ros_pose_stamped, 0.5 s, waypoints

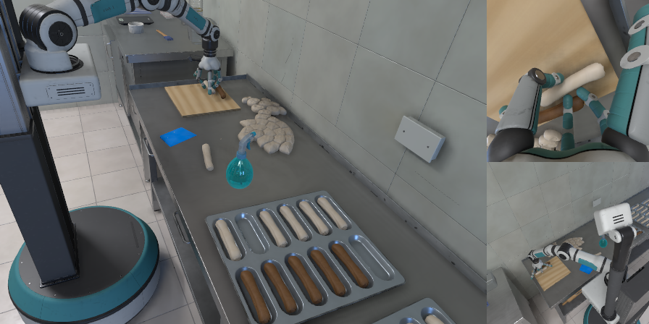R 681 347 790, 0 -1 -100, 100 -1 0, 31, tips 0 -24 147, 113 -36 129, 14 19 147, -14 19 147, -111 -36 131. Base. Camera 128 -1139 1467, 38 72 -58, 91 -41 8
pose: {position: {x: 0.6806, y: 0.3469, z: 0.7896}, orientation: {x: 0.711, y: 0.703, z: -0.002, w: 0.005}}
gripper: {position: 0.0315}
thumb: {thumb_x: 0.0000, thumb_y: -0.0241, thumb_z: 0.1467}
index: {index_x: 0.1130, index_y: -0.0362, index_z: 0.1290}
middle: {middle_x: 0.0143, middle_y: 0.0193, middle_z: 0.1466}
ring: {ring_x: -0.0136, ring_y: 0.0188, ring_z: 0.1466}
little: {little_x: -0.1106, little_y: -0.0361, little_z: 0.1312}
base: {forward: 0.0000, left: 0.0000, turn_left: 0.000}

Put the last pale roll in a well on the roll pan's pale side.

pose: {position: {x: 0.6808, y: 0.3469, z: 0.7893}, orientation: {x: 0.711, y: 0.703, z: -0.002, w: 0.004}}
gripper: {position: 0.0104}
thumb: {thumb_x: 0.0000, thumb_y: -0.0175, thumb_z: 0.1453}
index: {index_x: 0.1110, index_y: -0.0357, index_z: 0.1309}
middle: {middle_x: 0.0113, middle_y: 0.0153, middle_z: 0.1466}
ring: {ring_x: -0.0106, ring_y: 0.0148, ring_z: 0.1456}
little: {little_x: -0.1114, little_y: -0.0363, little_z: 0.1304}
base: {forward: 0.0000, left: -0.0001, turn_left: 0.000}
